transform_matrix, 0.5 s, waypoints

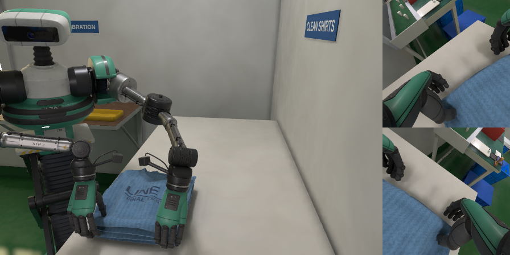R 502 67 57, -21 29 -93, 79 -51 -33, 48, tips 15 15 124, 21 78 126, 4 78 125, -12 78 122, -27 80 109. L 621 221 54, -33 10 -94, -71 62 32, 51, tips 15 -12 124, 21 -78 125, 4 -78 126, -12 -78 122, -27 -80 109. Base. Camera 1248 -29 589, -84 44 -32, 47 88 0
right matrix: 0.573 0.794 -0.205 0.502 0.810 -0.510 0.290 0.067 0.126 -0.333 -0.935 0.057; gripper: 0.048; thumb: 0.015 0.015 0.124; index: 0.021 0.078 0.126; middle: 0.004 0.078 0.125; ring: -0.012 0.078 0.122; little: -0.027 0.080 0.109
left matrix: -0.614 -0.715 -0.334 0.621 -0.777 0.621 0.101 0.221 0.135 0.322 -0.937 0.054; gripper: 0.051; thumb: 0.015 -0.012 0.124; index: 0.021 -0.078 0.125; middle: 0.004 -0.078 0.126; ring: -0.012 -0.078 0.122; little: -0.027 -0.080 0.109
base: 0.000 0.000 0.000

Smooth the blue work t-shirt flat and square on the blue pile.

right matrix: 0.569 0.806 -0.163 0.508 0.812 -0.519 0.268 0.063 0.132 -0.285 -0.950 0.057; thumb: 0.015 0.016 0.124; ring: -0.012 0.079 0.121
left matrix: -0.620 -0.727 -0.296 0.627 -0.773 0.630 0.072 0.217 0.134 0.274 -0.952 0.053; gripper: 0.046; thumb: 0.015 -0.017 0.124; index: 0.020 -0.079 0.124; middle: 0.004 -0.077 0.126; ring: -0.013 -0.079 0.122
